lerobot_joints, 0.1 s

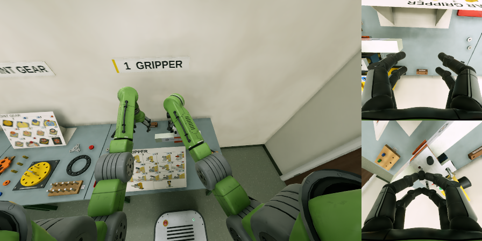R joints -23 2 75 33 30 -125 14, 581 -52 1077, 23 -16 -96, 65 76 3, 8, tips 19 -12 146, 18 12 146, -18 5 145, -18 -5 145. L joints 0 8 73 28 53 -139 -37, 584 197 1083, 2 0 -100, 1 100 1, 67, tips 18 41 147, 18 -41 147, -18 -41 147, -18 41 147. Torso joints 836. Base. Camera 112 -5 1680, 65 -6 -76, -9 -100 0
{"right_j1.pos": -22.7, "right_j2.pos": 2.1, "right_j3.pos": 74.9, "right_j4.pos": 32.7, "right_j5.pos": 30.2, "right_j6.pos": -124.9, "right_j7.pos": 13.8, "right_grip.pos": 6, "right_thumb_x.pos": 18.5, "right_thumb_y.pos": -11.8, "right_thumb_z.pos": 145.5, "right_index_x.pos": 18.4, "right_index_y.pos": 12.3, "right_index_z.pos": 145.6, "right_middle_x.pos": -18.4, "right_middle_y.pos": 4.7, "right_middle_z.pos": 145.5, "right_ring_x.pos": -18.4, "right_ring_y.pos": -4.9, "right_ring_z.pos": 145.3, "left_j1.pos": -0.4, "left_j2.pos": 8.5, "left_j3.pos": 73.1, "left_j4.pos": 28.2, "left_j5.pos": 53.0, "left_j6.pos": -139.2, "left_j7.pos": -37.0, "left_grip.pos": 53, "left_thumb_x.pos": 18.3, "left_thumb_y.pos": 41.2, "left_thumb_z.pos": 147.0, "left_index_x.pos": 18.4, "left_index_y.pos": -41.3, "left_index_z.pos": 146.7, "left_middle_x.pos": -18.4, "left_middle_y.pos": -41.3, "left_middle_z.pos": 146.8, "left_ring_x.pos": -18.4, "left_ring_y.pos": 40.5, "left_ring_z.pos": 146.9, "t1.pos": 836.0, "forward.pos": 0.0, "left.pos": 0.0, "turn_left.pos": 0.0}

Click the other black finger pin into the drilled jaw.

{"right_j1.pos": -22.5, "right_j2.pos": 2.0, "right_j3.pos": 74.7, "right_j4.pos": 32.7, "right_j5.pos": 30.3, "right_j6.pos": -124.6, "right_j7.pos": 13.5, "right_grip.pos": 0, "right_thumb_x.pos": 18.5, "right_thumb_y.pos": 9.9, "right_thumb_z.pos": 133.9, "right_index_x.pos": 18.4, "right_index_y.pos": -20.0, "right_index_z.pos": 126.9, "right_middle_x.pos": -18.4, "right_middle_y.pos": -26.7, "right_middle_z.pos": 124.1, "right_ring_x.pos": -18.4, "right_ring_y.pos": 26.0, "right_ring_z.pos": 124.9, "left_j1.pos": -0.3, "left_j2.pos": 8.5, "left_j3.pos": 73.1, "left_j4.pos": 28.2, "left_j5.pos": 53.0, "left_j6.pos": -139.1, "left_j7.pos": -37.0, "left_grip.pos": 53, "left_thumb_x.pos": 18.3, "left_thumb_y.pos": 41.2, "left_thumb_z.pos": 147.0, "left_index_x.pos": 18.4, "left_index_y.pos": -41.5, "left_index_z.pos": 146.3, "left_middle_x.pos": -18.4, "left_middle_y.pos": -41.5, "left_middle_z.pos": 146.3, "left_ring_x.pos": -18.4, "left_ring_y.pos": 40.5, "left_ring_z.pos": 147.0, "t1.pos": 836.0, "forward.pos": 0.2, "left.pos": 0.0, "turn_left.pos": 0.0}
